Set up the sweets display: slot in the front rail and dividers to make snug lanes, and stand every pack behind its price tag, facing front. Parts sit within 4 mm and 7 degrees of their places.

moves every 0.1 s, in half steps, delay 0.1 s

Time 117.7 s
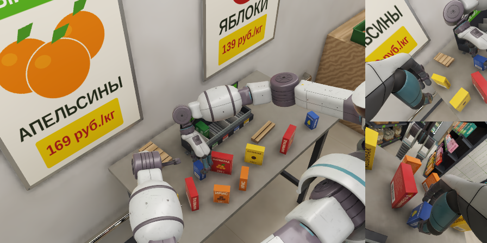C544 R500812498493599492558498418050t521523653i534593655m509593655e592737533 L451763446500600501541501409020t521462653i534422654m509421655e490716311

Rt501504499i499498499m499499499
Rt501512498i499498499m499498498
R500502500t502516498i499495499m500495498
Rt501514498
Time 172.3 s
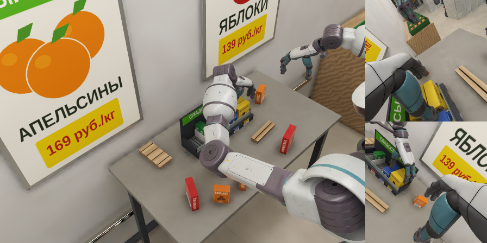C544 R621763595500600500415500553097t521499653i534617655m509617655e749708537 L557793584501600501425502434098t521501653i534383655m509383655e518756460

hold
L500484500t500498500i500502500m500502500
L498462499t500495500i500505500m500505500
L494426498500498500500t500492500i500508500m500508500
L485404496498490499500t500490500i500510500m500510500
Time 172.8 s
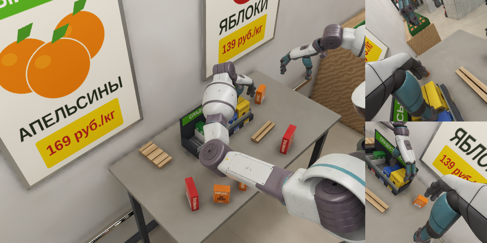C544 R621763595500600500415500553097t521499653i534617655m509617655e749708537 L557788585501600501425502434091t521498653i534387655m509387655e517753460

L449400491495472497500t500489500i500511500m500511500
L411420485489452495500t500489500i500511500m500511500
L377456478486436492500t500490500i500511500m500511500e440472453
L365484477486428492500t500490500i500505500m500505500
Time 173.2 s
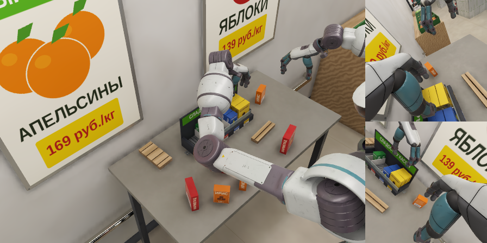C544 R622763595500600500415500553097t521499653i534617655m509617655e749708537 L545770582504600497443500418065t521485653i534400655m509400655e508745456

L358500475486424492500i500505500m500505500
L360502476486422492500t500498500i500504500m500504500
L360500476485422494500t500502500i500501500m500501500
L361504476485424494500t500497500i500502500m500502500
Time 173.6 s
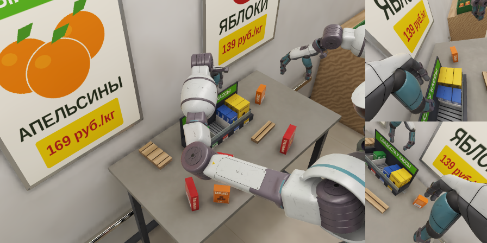C544 R621763595500600501415500553097t521499653i534617655m509617655e749708537 L517770577514599491492492401051t521478653i534407655m509407655e499744445

L367522478485428494500t500499500i500501500m500501500e476486473
L379552479487436495500t500498500e483498477
L419592487490456497500
L458620495496476501500
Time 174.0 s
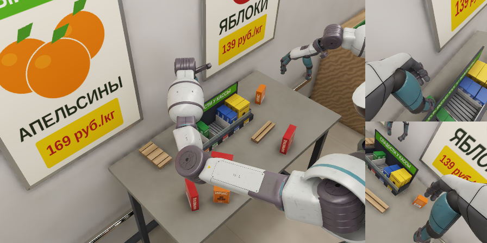C544 R621763594500600501415500553097t521499653i534617655m509617655e749708537 L495774573523597490534482408049t521477653i534408655m509408655e495742442

L489634501
L498622501
L502592501
L502560501e507520496
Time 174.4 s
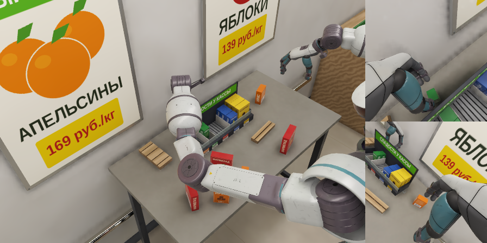C544 R621763595500600500415500553097t521499653i534617655m509617655e749708537 L489800572524596490544480412049t521477653i534408655m509408655e499754440

L502528501
hold
hold
hold
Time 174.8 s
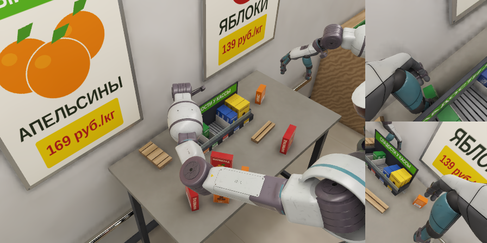C544 R621763595500600501415500553097t521499653i534617655m509617655e749708537 L489806572524597491543481412049t521477653i534408655m509408655e499754439

L502514501500498500500
L502528501498496499500
L502538499
L500532500
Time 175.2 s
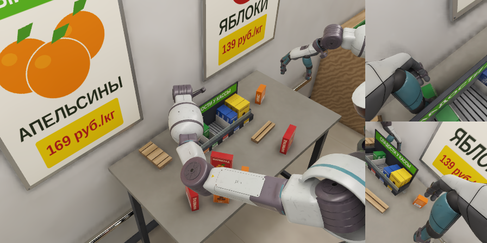C544 R621763595500600500415500553097t521499653i534617655m509617655e749708537 L489809572524597490545480413049t521477653i534408655m509408655e500755440

L500522500
L500512500
hold
L500502500
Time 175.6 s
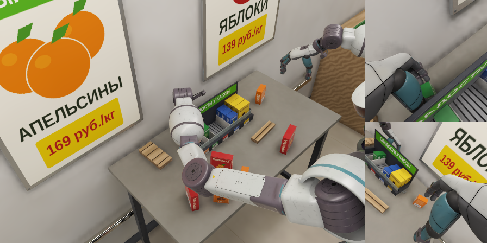C544 R621763595500600501415500553097t521499653i534617655m509617655e749708537 L489813572524597490545480413049t521477653i534408655m509408655e501757440

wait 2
Lt500497500i500504500m500504500
Lt500493500i500507500m500507500
Lt500490500i500510500m500510500
Lt500489500i500511500m500511500
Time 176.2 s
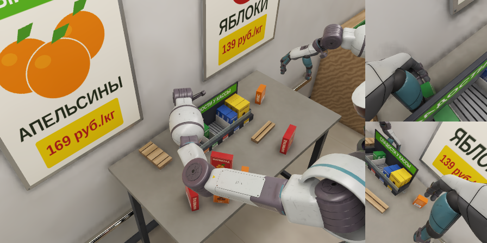C544 R621763595500600500415500553097t521499653i534617655m509617655e749708537 L489813572524597490545480413042t521474653i534412655m509411655e501757440

Lt500500499i500501500m500501500
Lt501494498i499501499m500501498
Lt501487497i499503498m500503497
Lt501484497i499506498m500506497
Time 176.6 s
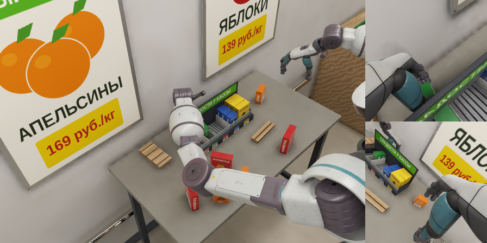C544 R621763595500600500415500553097t521499653i534617655m509617655e749708537 L489813572524597490545480413036t521471653i533415655m509415655e501757440

Lt501486497
Li499508498m500508498
hold
hold
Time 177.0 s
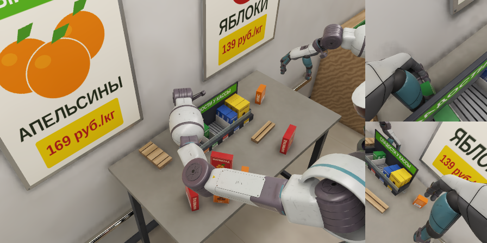C544 R621763595500600500415500553097t521499653i534617655m509617655e749708537 L489813572524597490545480413034t521470653i533415654m509415654e501757440

L500482500
L502460501
L500422500
L502396499
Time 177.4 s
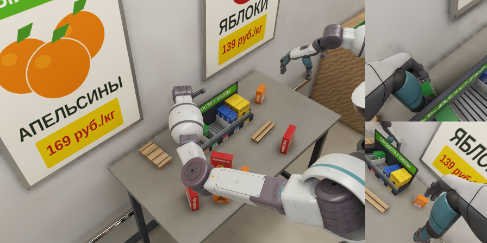C544 R621763595500600500415500553097t521499653i534617655m509617655e749708537 L489806572524597490545480413034t521470653i533416654m510415654e500755440

L500370500e476444504
L500360500e477434509
L498356499e479432511
L501362496499504498500e484436512
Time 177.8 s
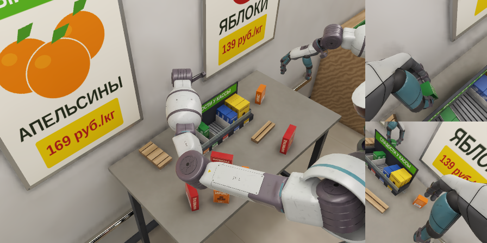C544 R621763595500600500415500553097t521499653i534617655m509617655e749708537 L489782572524597491545481413034t521470653i533416654m510415654e496747440

L517388482499526498500e485450502
L536416466500550500500
L548456452500568500500
L555486446498576499500
